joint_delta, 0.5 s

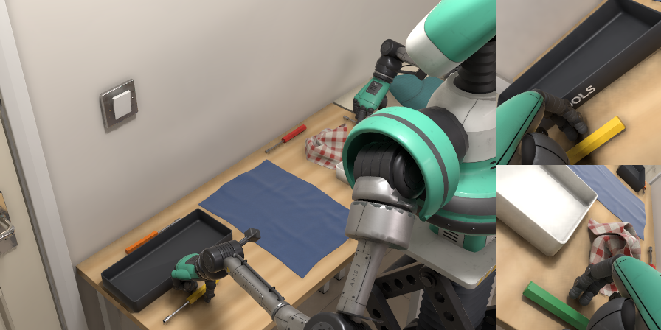R joints 47 31 -17 33 69 -92 -114, 497 -375 17, 0 0 -100, -5 100 0, 35, tips 15 22 124, 24 72 125, 6 72 125, -10 40 66, -21 39 60. L joints -25 43 8 113 32 -48 16, 379 373 15, 0 0 -100, -100 -3 0, 34, tips 15 -23 124, 24 -72 125, 6 -72 125, -10 -40 66, -21 -39 59. Torso joints 324. Base. Camera -501 1024 1227, 58 -53 -62, -69 -72 -3

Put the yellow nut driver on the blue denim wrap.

R508496498481497505490499t500499500i500500500m500500500r500500500l500500499 L502498497496498503499501t500500500m501500500r500500500l500500501 B500500500
